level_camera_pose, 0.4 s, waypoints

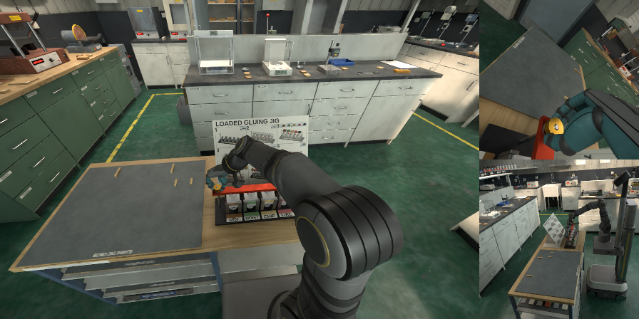R -79 492 401, 0 100 0, -95 0 30, 19, tips 12 24 104, 18 56 105, 4 55 105. Base. Camera 633, 0 67 75, 100 0 0
R480623350500600500405500530019t500500500i500500500m500500500 B500500500

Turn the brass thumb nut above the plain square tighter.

R480623350500600500411500546004t503523492i499485495m501493497
